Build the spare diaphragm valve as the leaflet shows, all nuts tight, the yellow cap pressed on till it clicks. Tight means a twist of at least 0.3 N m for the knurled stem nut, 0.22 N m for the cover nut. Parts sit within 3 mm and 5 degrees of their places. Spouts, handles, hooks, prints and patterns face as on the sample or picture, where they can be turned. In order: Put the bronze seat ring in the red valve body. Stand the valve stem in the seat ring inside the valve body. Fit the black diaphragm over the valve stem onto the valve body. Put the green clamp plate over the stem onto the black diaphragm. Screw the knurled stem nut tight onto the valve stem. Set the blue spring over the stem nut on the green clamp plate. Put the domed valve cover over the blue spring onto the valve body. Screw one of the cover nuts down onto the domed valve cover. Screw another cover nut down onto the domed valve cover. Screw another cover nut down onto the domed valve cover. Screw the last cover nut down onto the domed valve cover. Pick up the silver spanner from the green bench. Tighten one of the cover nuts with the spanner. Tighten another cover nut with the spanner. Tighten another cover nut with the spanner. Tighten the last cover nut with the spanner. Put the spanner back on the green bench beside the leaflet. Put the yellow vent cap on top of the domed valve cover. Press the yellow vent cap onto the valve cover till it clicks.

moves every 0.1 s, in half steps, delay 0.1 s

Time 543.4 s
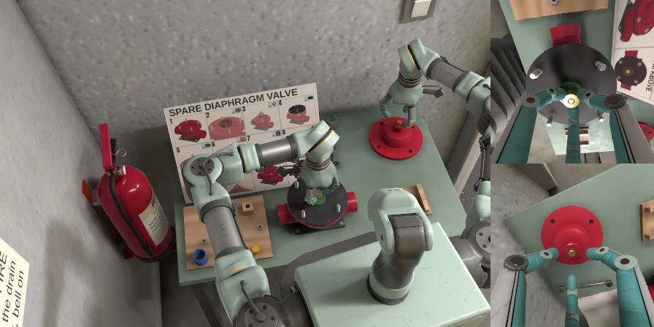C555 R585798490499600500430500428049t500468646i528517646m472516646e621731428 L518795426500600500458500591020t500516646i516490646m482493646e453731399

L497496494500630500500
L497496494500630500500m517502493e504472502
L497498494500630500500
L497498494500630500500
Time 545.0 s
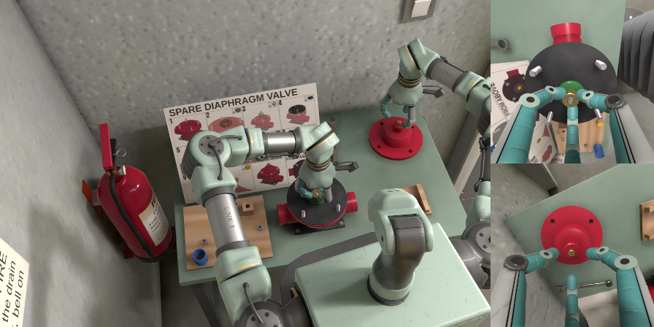C555 R585798490499600500430500428049t500468646i528517646m472516646e621731428 L518796425500600500544500410020t500516646i518491646m484492646e457712400

L499496499501622501500
L499496499501586501500t500492497i485506493
L499496499500546500500
Lt500496498i489504495m512501495
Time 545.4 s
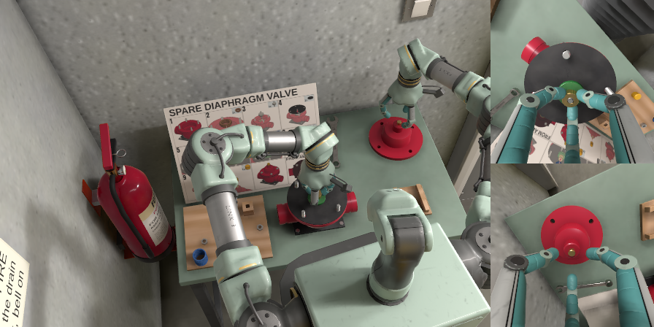C555 R585798490499600500430500428049t500468646i528517646m472516646e621731428 L517796425500600500475500403020t500516646i518491646m484491646e458709399

Lt500495498i488504495m513501495
Lt500494497i485506493m515502493
Lt500495498i488505495m511503495
Lt500498499i496502498m504501498
Lt500501500i501500500m499499500
Lt500502500i502499500m498498500
Lt500503500i503498500m498498500
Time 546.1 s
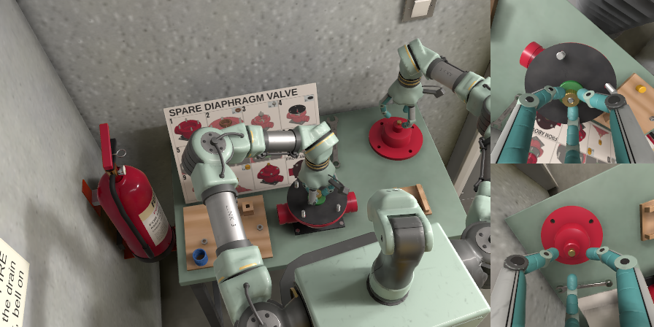C555 R585798490499600500430500428049t500468646i528517646m472516646e621731428 L517796425500600500468500405023t500518646i519490647m482491646e458709399

Lt500503500i503498500m497498500
L500498497t500503500i501499500
Lt500503500
L499498496500492500500m499499500
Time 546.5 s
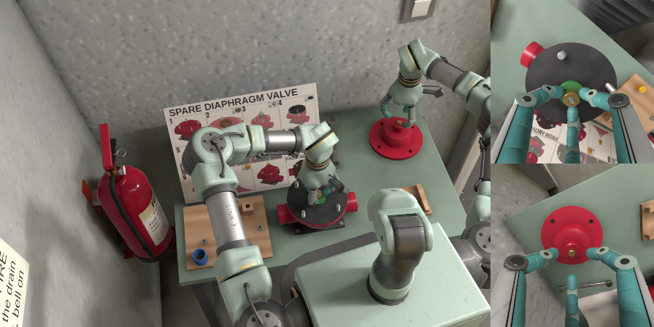C555 R585798490499600500430500428049t500468646i528517646m472516646e621731428 L518795425500600500468500405030t500522646i521489647m480489646e458709399

L499498496500456500500t500502500
L499498496500414500500i500499500
L499498499500382500500
L497498497500372500500
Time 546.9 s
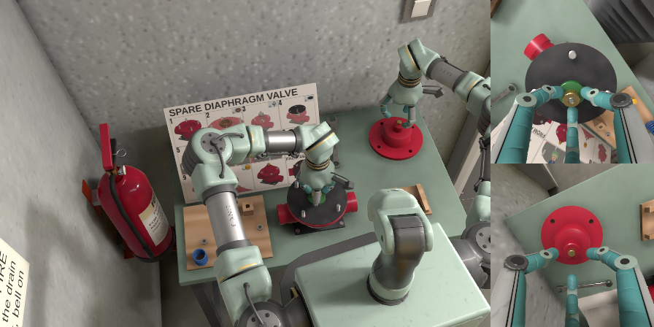C555 R585798490499600500430500428049t500468646i528517646m472516646e621731428 L518796425500600500499500400032t500524646i521488647m479488646e458710400

L497498497500370500500
L499498496500370500500
L500496497500370500500
L500498497500370500500
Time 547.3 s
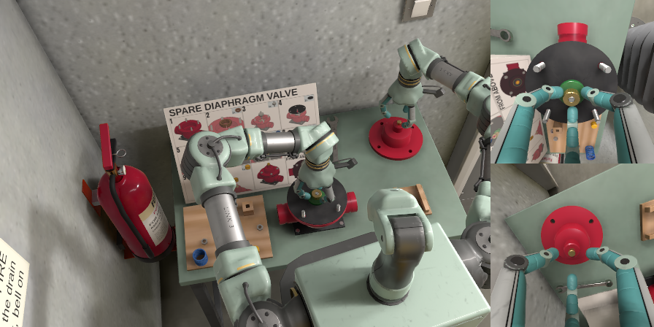C555 R585798490499600500430500428049t500468646i528517646m472516646e621731428 L518796425500600500569500428032t500524646i521488647m479488646e456713400

L497498497500370500500
L497498497500370500500e493532501
L499498496500370500500
L500498497500370500500
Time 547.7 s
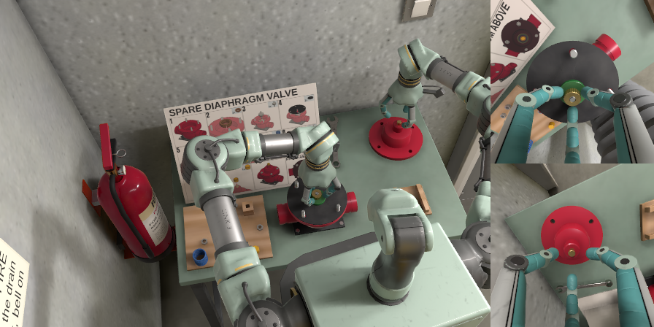C555 R585798490499600500430500428049t500468646i528517646m472516646e621731428 L517796425500600500599500488032t500524646i521488647m479488646e455716400

L499496499500370500500
L499496499500370500500
L499496496500370500500
L499498496500370500500
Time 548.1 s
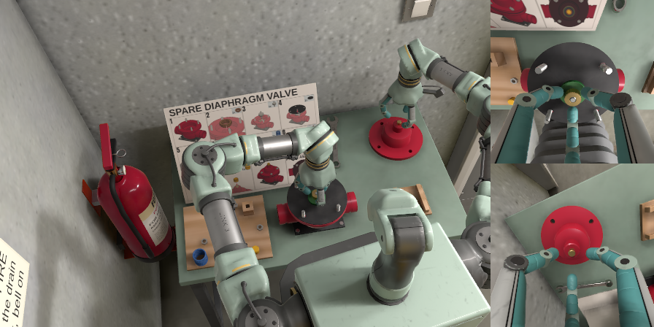C555 R585798490499600500430500428049t500468646i528517646m472516646e621731428 L518795425500600500573500569032t500524646i521488647m479488646e454721400

L499498496500370500500
L500498497500370500500e499542499
L499498499500370500500
L499498499500370500500
